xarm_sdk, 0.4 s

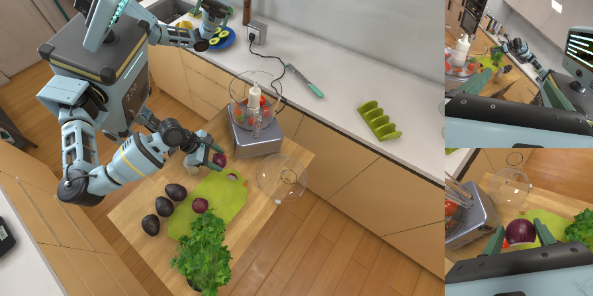R 583 -301 1102, 62 10 -78, 15 -99 0, 60. L 420 215 1299, 1 -99 -10, -92 -5 40, 110. Base. Camera 713 -628 1773, -17 48 -86, 97 25 -5
right.set_servo_cartesian([583.4, -301.3, 1102.4, -179.9, -39.1, 8.7])
right.set_gripper_position(466)
left.set_servo_cartesian([420.3, 214.5, 1298.8, 104.1, -65.7, -12.1])
left.set_gripper_position(850)
base.move(0.0, 0.0, 0.0)

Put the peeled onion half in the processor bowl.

right.set_servo_cartesian([587.1, -234.7, 1168.4, -180.1, -30.8, 16.0])
right.set_gripper_position(429)
left.set_servo_cartesian([420.5, 214.8, 1298.7, 104.1, -65.7, -12.0])
base.move(0.0, -0.1, 0.0)
